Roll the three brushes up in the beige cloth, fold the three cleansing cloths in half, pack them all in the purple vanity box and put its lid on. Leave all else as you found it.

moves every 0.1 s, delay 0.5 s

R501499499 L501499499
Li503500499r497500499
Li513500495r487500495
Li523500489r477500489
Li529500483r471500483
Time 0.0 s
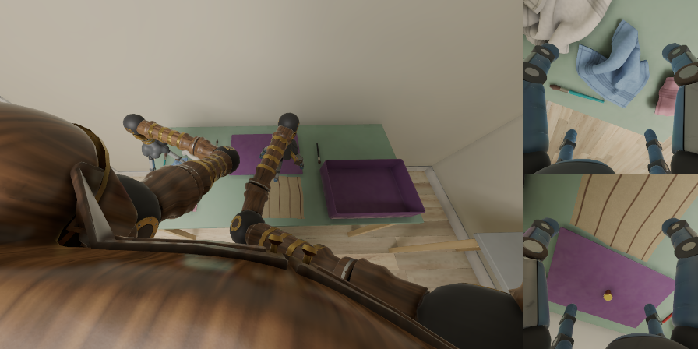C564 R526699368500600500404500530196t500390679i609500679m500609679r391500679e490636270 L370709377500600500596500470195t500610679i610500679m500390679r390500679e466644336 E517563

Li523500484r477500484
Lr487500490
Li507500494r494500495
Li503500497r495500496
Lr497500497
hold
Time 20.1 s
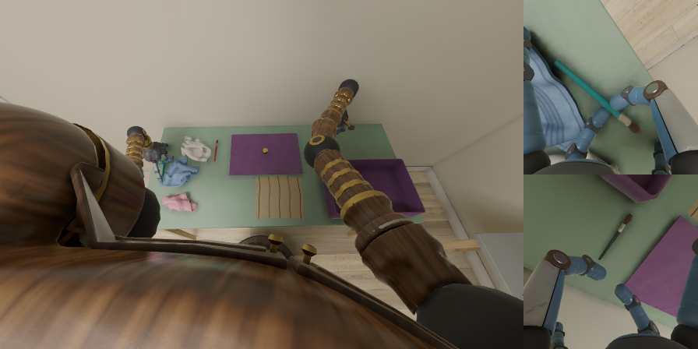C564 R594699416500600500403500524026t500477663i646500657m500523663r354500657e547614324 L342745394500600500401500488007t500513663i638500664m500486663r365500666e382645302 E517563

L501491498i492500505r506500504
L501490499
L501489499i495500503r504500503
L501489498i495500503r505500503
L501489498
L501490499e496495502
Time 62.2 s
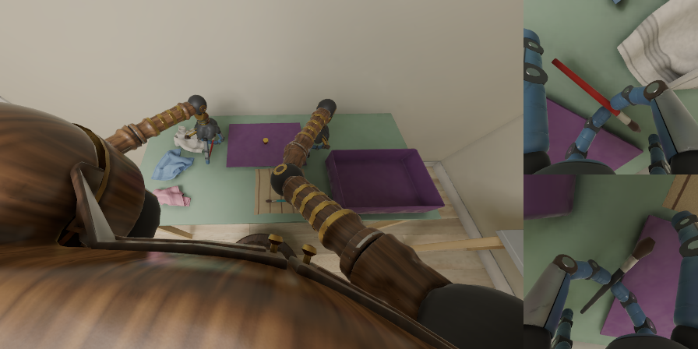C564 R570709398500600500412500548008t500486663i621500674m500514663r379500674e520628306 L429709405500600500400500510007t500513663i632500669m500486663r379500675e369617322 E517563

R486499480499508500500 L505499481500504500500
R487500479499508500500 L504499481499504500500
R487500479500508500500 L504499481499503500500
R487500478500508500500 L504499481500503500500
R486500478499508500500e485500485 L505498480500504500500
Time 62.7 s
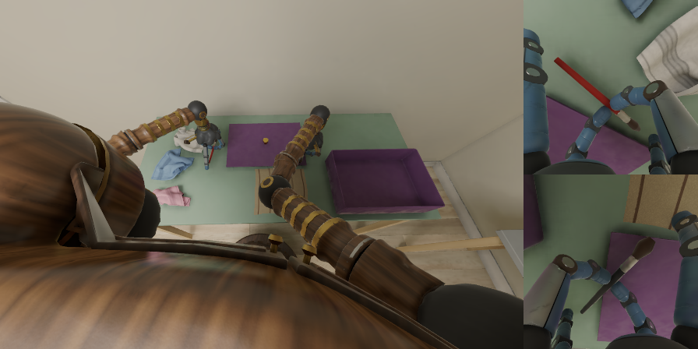C564 R561709388500600500420500560008t500486663i621500674m500514663r379500674e510631297 L431709395500600500401500515005t500512662i632500669m500488662r379500675e365617316 E517563

R486500478499508500500e485499486 L504498481500504500500
R487499479499508500500e486500485 L504499482500504500500
R488500478499508500500e487500484 L504499483499504500500
R488500478500508500500 L503499484499503500500
R489500478500508500500 L503499484500503500500
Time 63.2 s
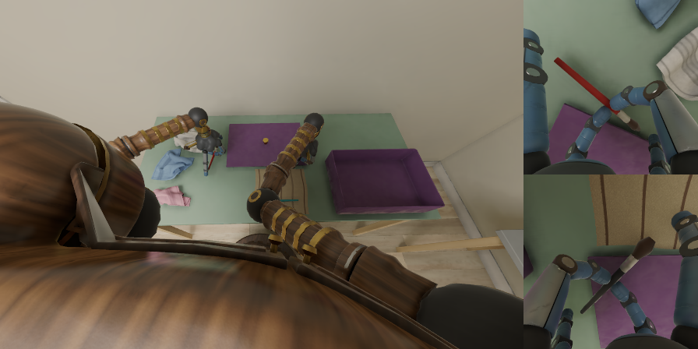C564 R554709378500600500431500572008t500486663i621500674m500514663r379500674e501634287 L433709385500600500402500522005t500512662i632500669m500487662r379500675e363618311 E517563

R489500479499508500500 L503499484500504500500
R488499479499508501500 L502499485500504501500
R489500479499508501500 L503499485500505500500
R490500480499508500500e487495486 L503499485500505500500
R490500480500508500500 L503499484499505500500
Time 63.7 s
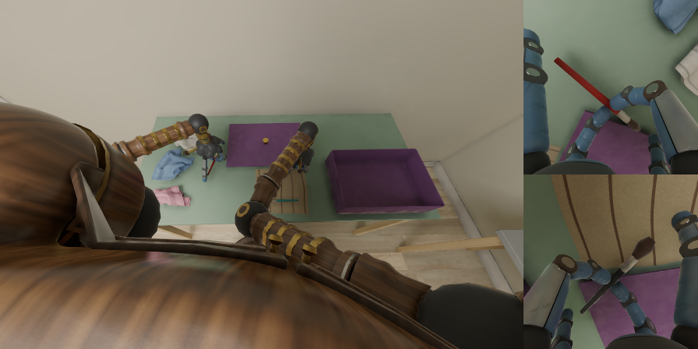C564 R546709366501600500443500582008t500486663i621500674m500514663r379500674e493635276 L435709376500600500404501529005t500512662i632500669m500487662r379500675e360618307 E517563

R490500479500508500500 L503500484499506500500
R491500479499508500500 L502500484500506500500
R490500479499508500500 L502499484500506500500
R490501478499508500500 L502499484500506500500
R490501477500509500500e487492483 L503500484500506500500
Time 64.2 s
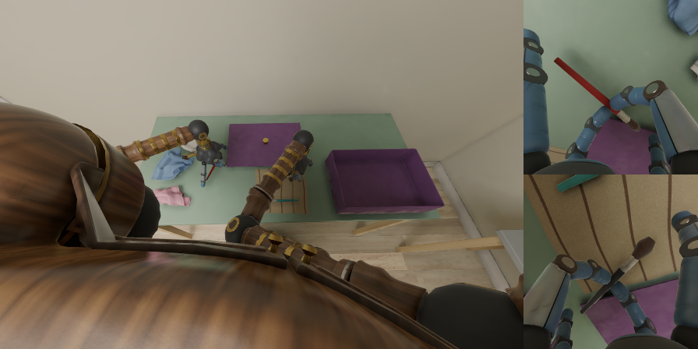C564 R540710356500600500456500590008t500486663i621500674m500514663r379500674e486635267 L436709369500600500407500537005t500512662i632500669m500487662r379500675e358617304 E517563

R490501478500509500500 L502500484500506500500
R490501479499508500500 L502499484500506500500
R492501480499507500500 L502500485500506500500
R493502482500507500500 L503500485500506500500
R494502485500507500500e487485493 L502500486500506500500
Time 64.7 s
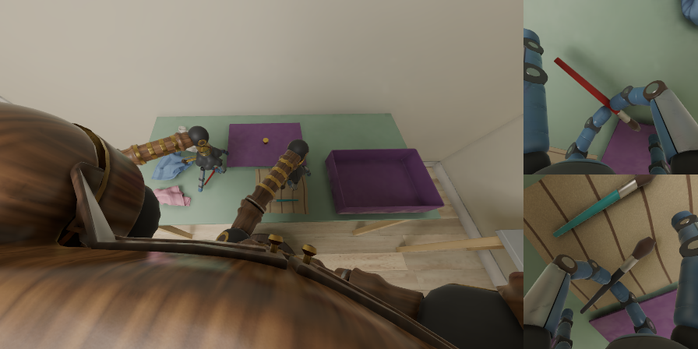C564 R534710345500600500471500596008t500486663i621500674m500514663r379500674e480633256 L437709361500600500412500547005t500512662i632500669m500487662r379500675e356615301 E517563

R495502487499507500500e485479501 L502499487500506500500
R496502491499506500500e488481503 L501500487499506500500
R498503494e491486503 L501500489500505500500
R499503495500502500500e493488504 L502499489500505500500
R500504496e494489504 L502499489500505500500
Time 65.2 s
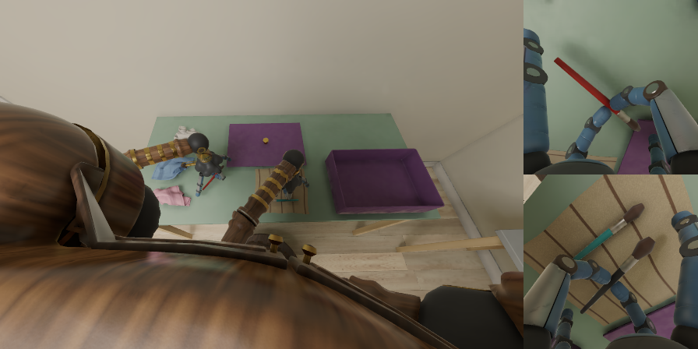C564 R529711334500600500486500599008t500486663i621500674m500514663r379500674e474629246 L438710353500600500418500557005t500512662i632500669m500487662r379500675e354613299 E517563

R500505496500501500500e495490505 L501499491500505500500
R500506496500501500500e497495503 L501500493500504500500
R500505497 L501500494500504500500
R500503498500501499500 L501499496500504500500
R500502498 L501499497500503500500
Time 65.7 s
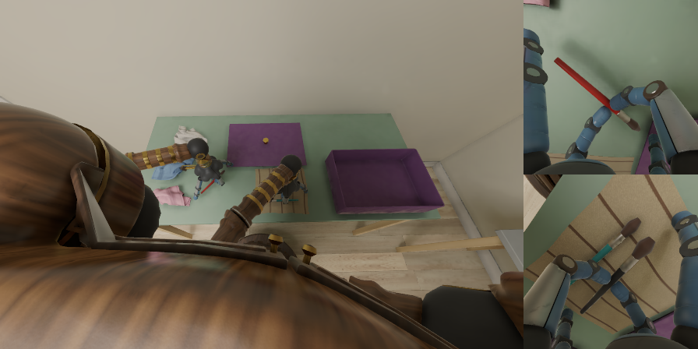C564 R527713330500600500495500600008t500486663i621500674m500514663r379500674e468620247 L439710347500600500424500565005t500512662i632500669m500487662r379500675e352611297 E517563

R500501498500501500500 L501499498
R501500499
hold
hold
hold
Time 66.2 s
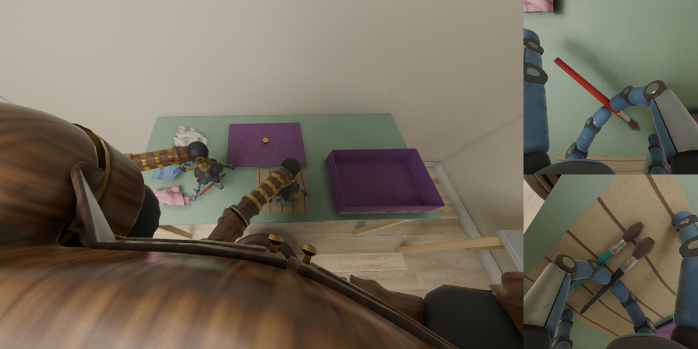C564 R527716329500600500497500600008t500486663i621500674m500514663r379500674e467618248 L439710344500600500430500572005t500512662i632500669m500487662r379500675e351609297 E517563

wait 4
R500500500t500501499m501497498
Rt500499500m500499500
R501500499m500501500
Rt500499500m500502500
Rt500498499m500503499
Rt500497500m500503500
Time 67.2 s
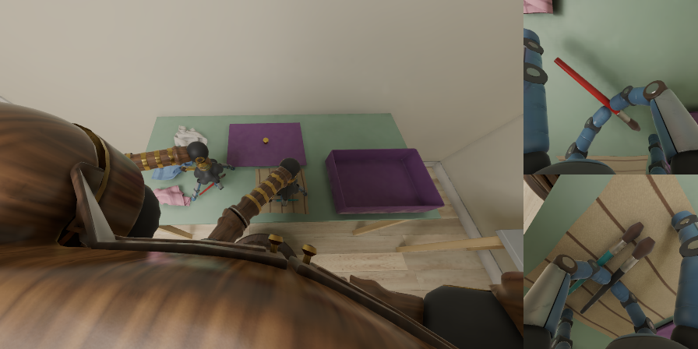C564 R527716329500600499498501600008t500486663i621500674m500514663r379500674e467618248 L439710343500600500431500572005t500512662i632500669m500487662r379500675e351609298 E517563

Rt500496500i507500496m500504500r493500496
Ri514500492r485500491
Ri515500491r484500490
Ri513500491r485500490
R500500499i511500492r489500491
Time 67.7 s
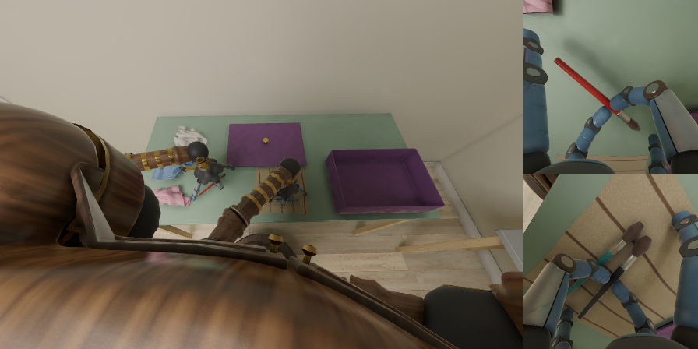C564 R527716329500600499498501600012t500484663i621500674m500516663r379500674e467618249 L439710343500600500431500572005t500512662i632500669m500487662r379500675e351609298 E517563

Ri509500494r493500494
R501500499i506500495r497500497
R501500499i503500498r497500497
Ri502500498r497500497
hold
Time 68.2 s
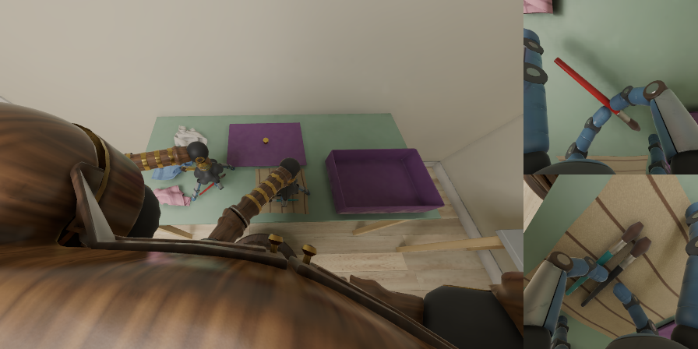C564 R527716329500600499498501600020t500480663i636500665m500519663r362500664e467618249 L439710343500600500431500572005t500512662i632500669m500487662r379500675e351609298 E517563

R501497499r497500497
R501494499r497500497
R501489499t500499500m500501500r497500497
R501483500
R502478500r495500496 L501499498500501500500
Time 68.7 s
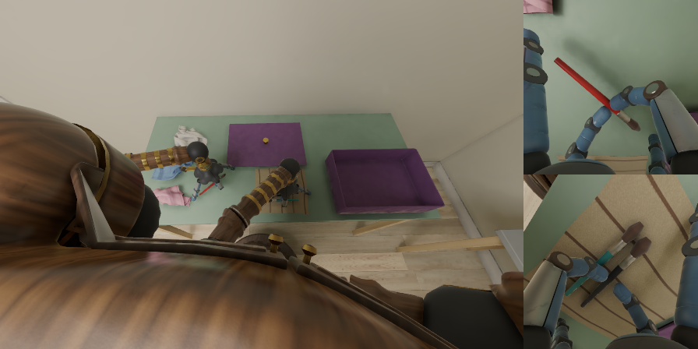C564 R527717329500600499498501600020t500480663i643500660m500520663r360500663e467618249 L439710343500600500431500572005t500512662i632500669m500487662r379500675e351609298 E517563

R502477501r494500495 L503499498500503500500
R504476501 L506499497500504500500
R507475502r495500496 L509499496500504500500
R512472504r495500496 L512499494500505500500
R517470506r495500496e500489518 L514499493500506501500
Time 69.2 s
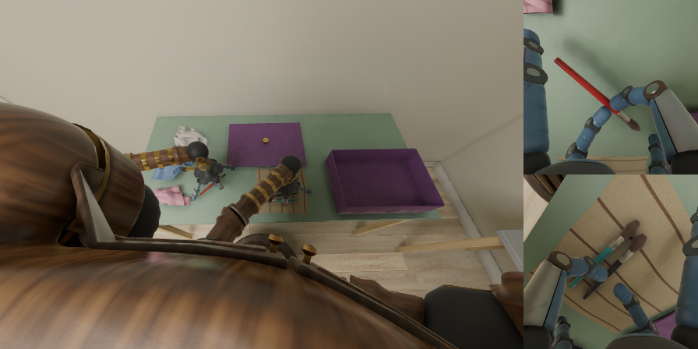C564 R527711329500600500498500600021t500480663i644500659m500520663r363500665e466617249 L439710343500600500431500572005t500512662i632500669m500487662r379500675e351609298 E517563

R521467508r497500497 L516498492501506501500
R524467509 L519498491500506500500
R528468509500500500500 L520499491500506500500
R530469509 L520499491500506500500
R531472508 L520499491500506500500
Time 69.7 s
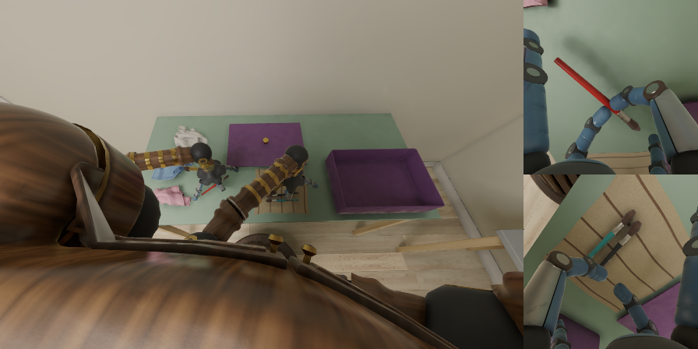C564 R531697331500600500498500600022t500479663i644500659m500520663r357500660e465612252 L443710342500600500437500578005t500512662i632500669m500487662r379500675e352609301 E517563

R530476508e511494531 L521498491500506500500
R532481508e513494532 L522498491500506500500
R534484508 L521499492500506500500
R538486508 L521499493500506499500e513509511
R542486509 L522499493500506499500e513510511
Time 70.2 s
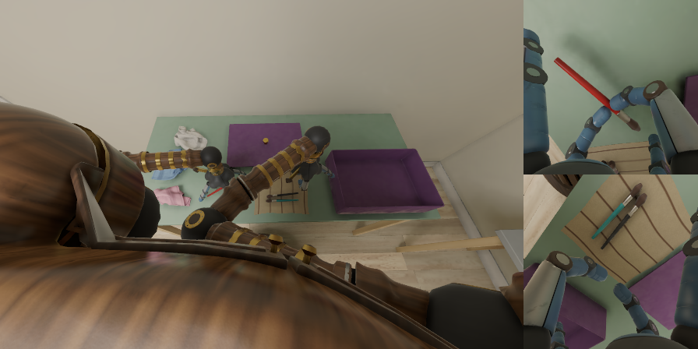C564 R545680336500600500497500600022t500479663i644500659m500520663r354500658e467608265 L453710337500600500446500584005t500512662i632500669m500487662r379500675e357612308 E517563

R546487509 L522499493500505500500e516510513
R548488508 L524499493500505500500e518510515
R550489508 L526500493500505500500e520511515
R550489508 L527500494500505500500e522512516
R548490507 L528499494500505500500e524512516
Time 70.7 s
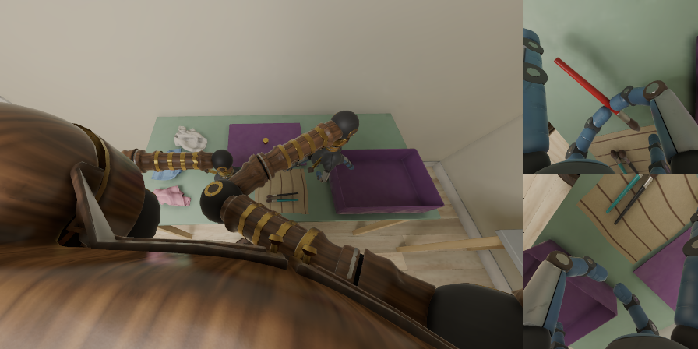C564 R564670341500600499497501600022t500479663i644500659m500520663r354500658e475606283 L464710333500600500457500590005t500512662i632500669m500487662r379500675e364616315 E517563

R544491507 L530499494501506500500e526512516
R539492506 L530499495501506500500e527512515
R534494504 L530499494500505500500
R526495503 L530499495500505500500
R518496501 L531499495501505499500
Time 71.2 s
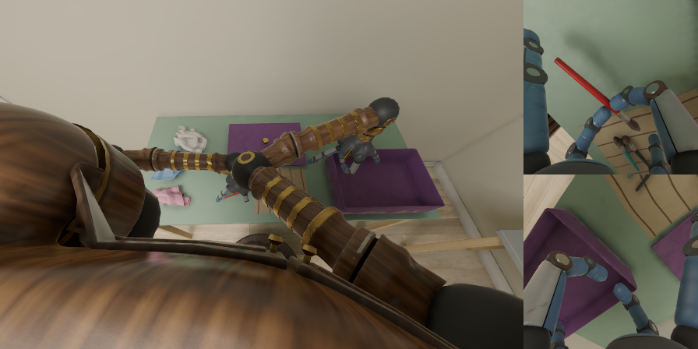C564 R590664346500600499497501600022t500479663i644500659m500520663r354500658e493606304 L478710330500600499466501594005t500512662i632500669m500487662r379500675e374622323 E517563

R510498500 L530499495501505499500
L529499495500505500500
R501499499 L529499496500505500500e529510509
L528500495500505499500
L526500496500504499500
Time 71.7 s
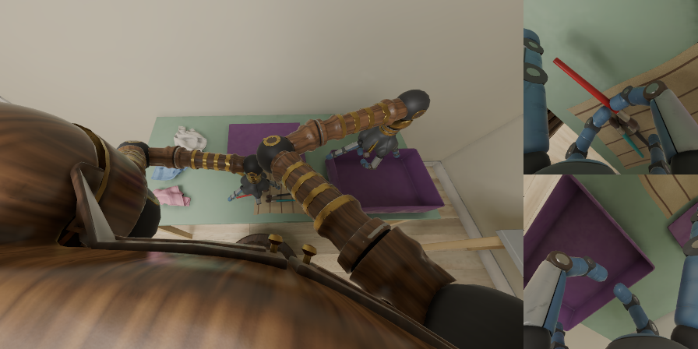C564 R607660349500600499498501600022t500479663i644500659m500520663r354500658e509605316 L494710328500600500476500597005t500512662i632500669m500487662r379500675e389629331 E517563

L525499497501504500500
L523499496501504500500
L521499497500504499500
L518499497500504499500
L515499498501504500500
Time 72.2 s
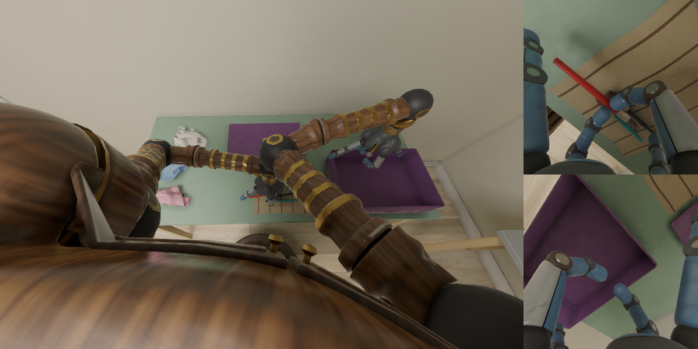C564 R609660350500600500498500600022t500479663i644500659m500520663r354500658e511605317 L509710326500600500485500599005t500512662i632500669m500487662r379500675e405634337 E517563

L513500498501503500500
L512501498
L511503498500501499500
L510504498
L509505498500501500500
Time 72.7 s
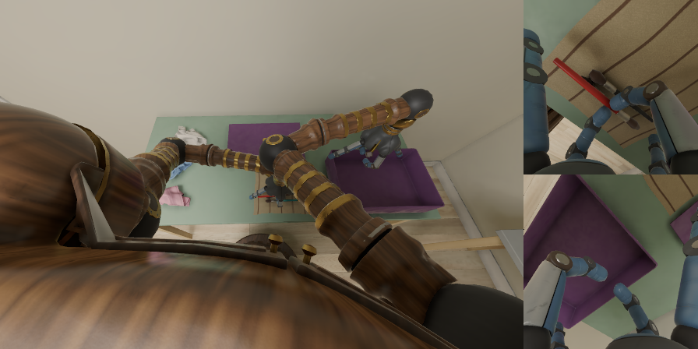C564 R609660350500600500498500600022t500479663i644500659m500520663r354500658e511605317 L520710325500600500492500600005t500512662i632500669m500487663r379500675e417636341 E517563

L509505498500501500500
L508506499
L507505499501501500500
L505504499
L504503499500501500500
